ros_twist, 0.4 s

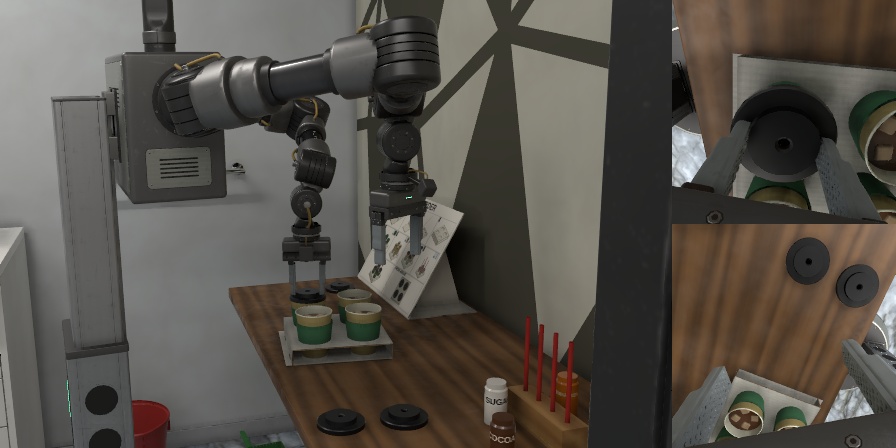R 413 -330 287, 0 0 -100, -91 -41 0, 92. L 367 55 121, 0 0 -100, 93 -36 0, 55. Base. Camera -184 -1546 614, 36 91 -20, 93 -37 -1

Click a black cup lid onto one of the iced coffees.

right_twist: {linear: {x: 0.000, y: 0.000, z: 0.000}, angular: {x: 0.00, y: 0.00, z: 0.00}}
right_gripper: {position: 0.092}
left_twist: {linear: {x: 0.000, y: -0.001, z: -0.010}, angular: {x: 0.00, y: 0.00, z: 0.00}}
left_gripper: {position: 0.044}
cmd_vel: {linear: {x: 0.000, y: 0.000}, angular: {z: 0.000}}
